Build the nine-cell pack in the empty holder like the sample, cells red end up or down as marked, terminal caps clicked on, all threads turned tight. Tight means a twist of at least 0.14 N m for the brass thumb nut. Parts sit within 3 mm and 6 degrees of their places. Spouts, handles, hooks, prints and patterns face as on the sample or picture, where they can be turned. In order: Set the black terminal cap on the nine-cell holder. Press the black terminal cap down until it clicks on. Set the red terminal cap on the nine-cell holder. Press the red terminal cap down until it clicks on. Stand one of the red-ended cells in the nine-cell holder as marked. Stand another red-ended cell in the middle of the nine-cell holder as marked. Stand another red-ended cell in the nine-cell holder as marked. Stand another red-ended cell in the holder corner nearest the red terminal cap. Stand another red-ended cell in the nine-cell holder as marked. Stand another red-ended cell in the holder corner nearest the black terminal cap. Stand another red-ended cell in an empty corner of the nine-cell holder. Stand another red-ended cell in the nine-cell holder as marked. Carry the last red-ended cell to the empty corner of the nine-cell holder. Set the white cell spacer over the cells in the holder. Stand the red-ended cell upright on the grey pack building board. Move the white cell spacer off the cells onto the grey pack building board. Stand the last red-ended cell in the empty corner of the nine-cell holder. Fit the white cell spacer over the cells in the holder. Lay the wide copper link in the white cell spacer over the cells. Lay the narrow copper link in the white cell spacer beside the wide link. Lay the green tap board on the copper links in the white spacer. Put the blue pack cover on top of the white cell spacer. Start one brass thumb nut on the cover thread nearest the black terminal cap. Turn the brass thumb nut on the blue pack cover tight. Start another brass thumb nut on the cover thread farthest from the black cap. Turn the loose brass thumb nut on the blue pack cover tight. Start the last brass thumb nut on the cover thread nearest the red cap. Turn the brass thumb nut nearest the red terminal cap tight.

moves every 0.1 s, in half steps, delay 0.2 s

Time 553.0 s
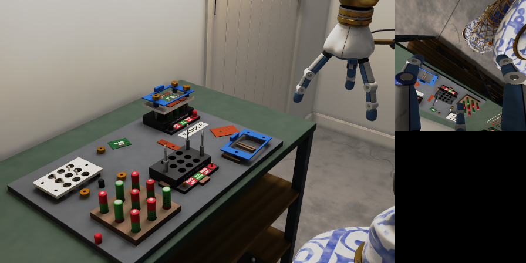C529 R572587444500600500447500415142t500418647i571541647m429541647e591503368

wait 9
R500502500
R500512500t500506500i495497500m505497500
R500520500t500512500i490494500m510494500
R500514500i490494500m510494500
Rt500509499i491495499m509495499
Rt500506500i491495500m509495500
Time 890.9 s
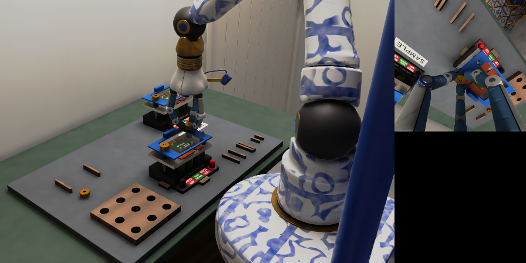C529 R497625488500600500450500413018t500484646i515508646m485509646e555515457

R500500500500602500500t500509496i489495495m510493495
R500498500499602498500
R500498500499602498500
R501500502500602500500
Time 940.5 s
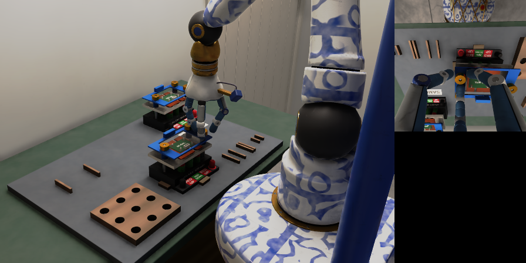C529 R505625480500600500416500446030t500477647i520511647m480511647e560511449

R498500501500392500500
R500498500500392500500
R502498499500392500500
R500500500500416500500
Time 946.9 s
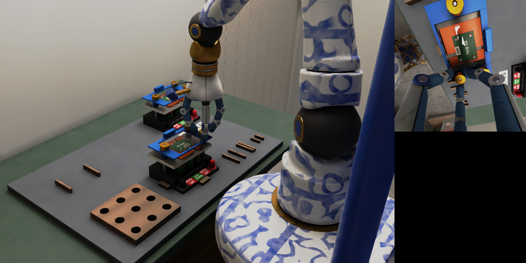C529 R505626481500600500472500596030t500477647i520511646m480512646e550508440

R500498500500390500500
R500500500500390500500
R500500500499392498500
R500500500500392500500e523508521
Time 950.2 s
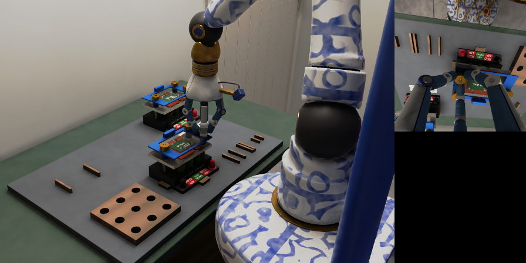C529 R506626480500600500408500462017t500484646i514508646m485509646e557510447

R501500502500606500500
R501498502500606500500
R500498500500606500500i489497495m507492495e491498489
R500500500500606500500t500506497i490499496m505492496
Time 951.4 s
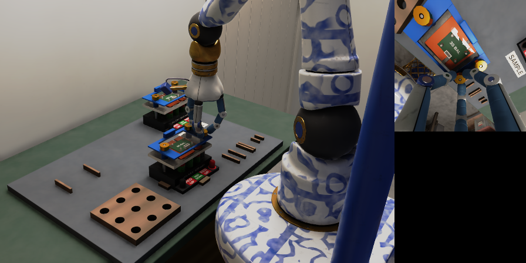C529 R505626481500600500542500591017t500483646i516504646m487511646e547507439

R502500499500608500500e499500498
R502500499500600500500
R501500502500562500500
hold
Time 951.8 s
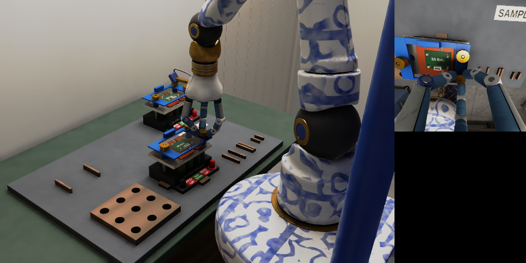C529 R505626480500600500595500532017t500483646i516506646m487510646e546507437

hold
R501498497500502500500
hold
hold
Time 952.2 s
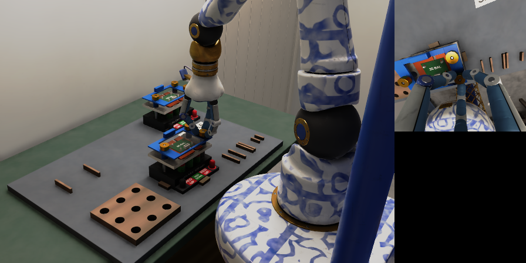C529 R506626481500600500600500506017t500483646i515505645m487511646e546507437

R500500500500504500500t501511495i484504494m507484493
R500500500500510500500t501517492i476500489m514479488
R502498499500516500500t501519490i473498486m517477485
R501498497500520500500t501519489m518477484
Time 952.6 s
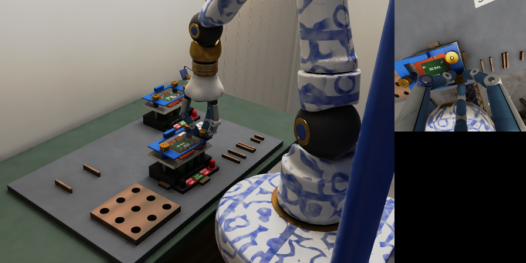C529 R505626481500600500600500504017t500483646i515505645m487511646e545507437

R501500497500522500500t501519490i473499486m517476484
R502498499500522500500t501519490
R502498499500514500500t501518490i472500485m517476484
hold
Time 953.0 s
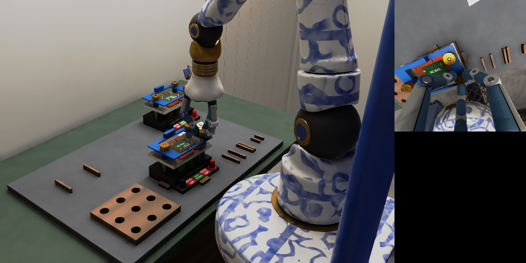C529 R505626481500600500600500491016t500484645i515504645m487510646e545507437

hold
Rt500510495i486497493m511490493
Rt500501500i501499500m501500500
Rt500499500i501499500m499501500
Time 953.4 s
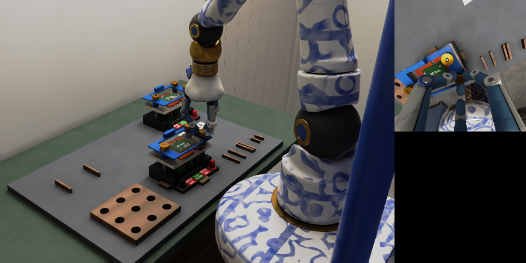C529 R506626481500600500599500486016t500484646i514506645m486509646e545507437

Rt500499500i501500500
Rt500498500i500501500m497500500
Ri501502500m497501500
Rt500491500i508507500m491504500
Rt500486500i512510500m487506500
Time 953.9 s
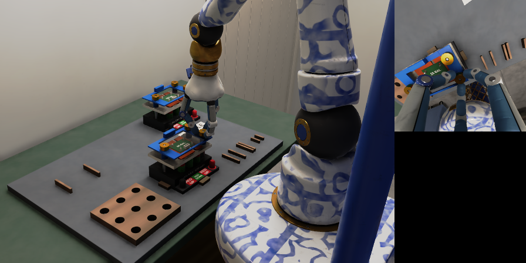C529 R506626480500600500599500486021t500481646i517505646m485511646e545507436

Rt500482500i516512501m484508501
Rt500483500i515511501m484508501
hold
hold
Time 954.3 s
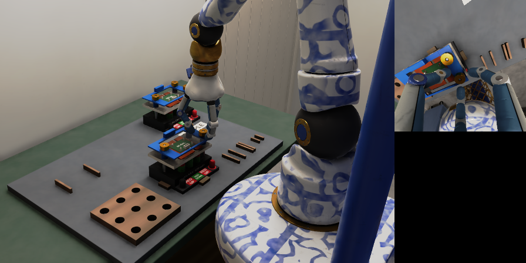C529 R506626481500600500599500485046t500468647i527514646m474516646e545507436

hold
hold
hold
R500498500
R500484500
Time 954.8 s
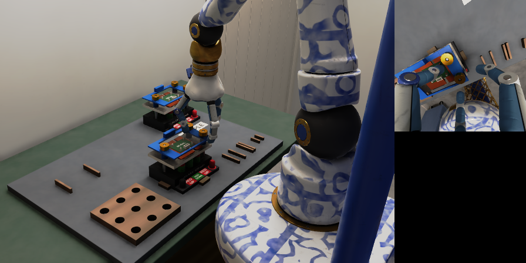C529 R506626481500600500599500485069t500457647i537521647m463522647e545507436

R500464500
R500440500
R500416500
R500418500
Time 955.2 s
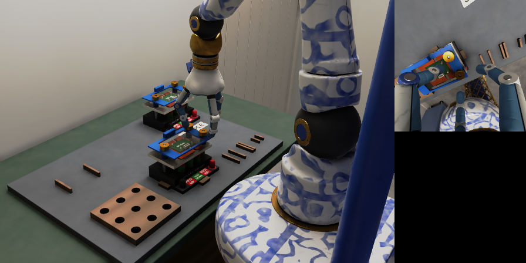C529 R506618481499600500599501485070t500457647i537521647m463522647e547505431

R500442500
R500468500499500498500
R500482500
R500490500
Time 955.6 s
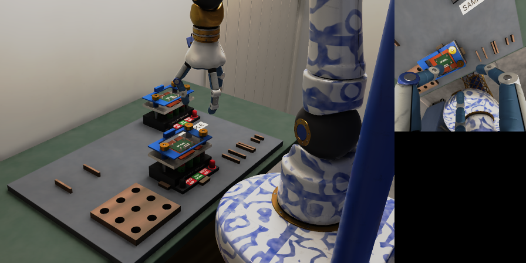C529 R506605481499600500599501485070t500457647i537521647m463522647e550504425

R499494503
hold
R500500500
hold
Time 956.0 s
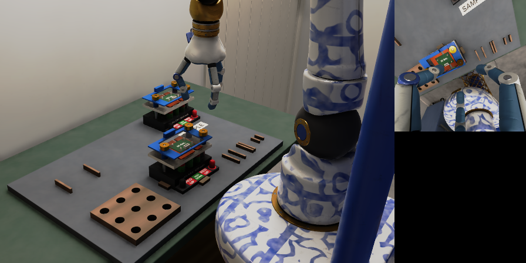C529 R505603481500600500599500485070t500457647i537521647m463522647e551504424

hold
hold
hold
hold
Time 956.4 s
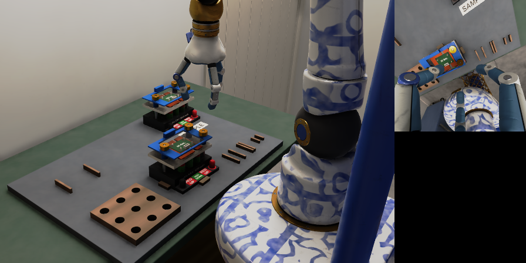C529 R505603481500600500599500485070t500457647i537521647m463522647e551504424

hold
hold
hold
hold
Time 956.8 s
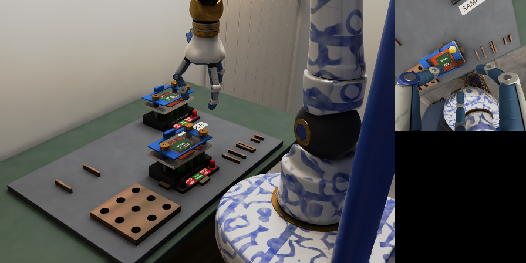C529 R505603481500600500599500485070t500457647i537521647m463522647e551504424

done
